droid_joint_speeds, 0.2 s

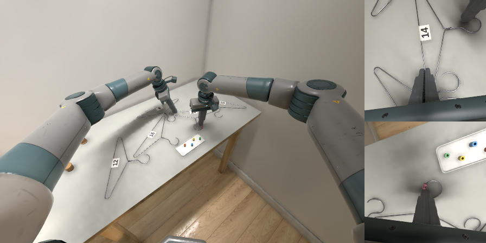R joints 87 14 -100 75 -94 75 -135, 706 -28 21, 9 3 -100, -31 95 0, 0. L joints 75 22 -77 56 -90 73 -47, 797 129 16, 9 -36 -93, -97 -24 0, 1. Torso joints 661. Base. Camera 138 10 589, 70 8 -71, 11 -99 0

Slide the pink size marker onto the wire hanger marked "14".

[0.01, 0.00, -0.02, 0.13, -0.10, 0.07, 1.31, 1.00, 0.00, 0.00, 0.00, 0.00, 0.00, 0.00, 0.00, 1.00, 0.000, 0.000, 0.000, 0.00]
